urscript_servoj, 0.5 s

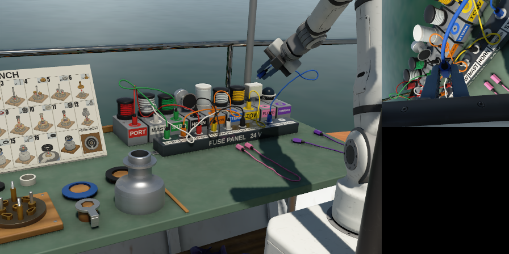R joints 23 16 111 -112 -28 -23, 652 -148 1101, 73 16 -67, -52 -50 -69, 16. Torso joints 497. Camera -517 771 1429, 82 -46 -34, -48 -88 3
servoj([0.4031, 0.2824, 1.9290, -1.9474, -0.4806, -0.4078])
rq_move(217)
set_torso([0.497])

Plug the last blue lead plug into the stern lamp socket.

servoj([0.1900, 0.3957, 1.8393, -1.4658, 0.1034, -1.1835])
rq_move(254)
